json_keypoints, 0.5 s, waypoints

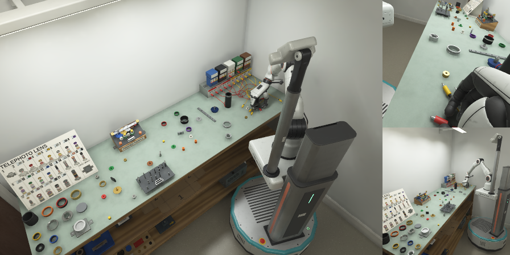R 519 -49 826, -31 -3 -95, -10 99 0, 6, tips 25 47 154, 25 87 157, 9 62 105, -14 57 93, -30 55 84. Base. Camera -741 688 2110, 69 -11 -72, -23 -97 -7
{"arm": {"points": [555.9, -45.5, 939.9, 520.3, -61.9, 825.7, 517.7, -36.0, 825.8], "thumb": [24.5, 47.0, 154.4], "index": [24.9, 86.9, 157.1], "middle": [8.9, 61.8, 105.1], "ring": [-13.8, 57.2, 93.4], "little": [-30.4, 55.3, 84.4]}, "base": [0.0, 0.0, 0.000]}

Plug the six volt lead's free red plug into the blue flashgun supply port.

{"arm": {"points": [553.2, -45.0, 930.6, 517.5, -59.1, 816.4, 515.4, -37.6, 816.5], "thumb": [23.8, 51.2, 154.1], "index": [25.0, 81.5, 156.4], "middle": [8.8, 61.7, 105.1], "ring": [-13.8, 57.2, 93.6], "little": [-29.5, 55.5, 83.8]}, "base": [0.0, 0.1, 0.000]}
